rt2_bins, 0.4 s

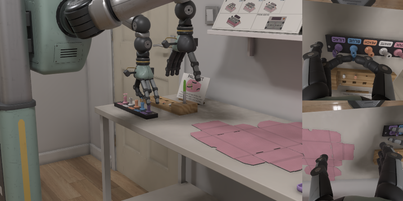R 463 -225 208, 0 0 -100, -1 100 0, 126, tips 0 -75 145, 23 74 147, 0 74 147, -23 74 147. L 448 39 69, -4 -2 -100, 1 100 -2, 3, tips 0 14 129, 23 -79 145, 0 -8 131, -23 -78 145. Base. Camera -445 -1340 448, 55 80 -23, 83 -56 -1

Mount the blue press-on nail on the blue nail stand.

0 128 128 128 128 128 128 0 128 128 128 128 128 128 128 128 128 128 128 128 127 128 123 127 129 128 255 128 128 128 128 128 128 128 128 128 128 128 128 128 128 128
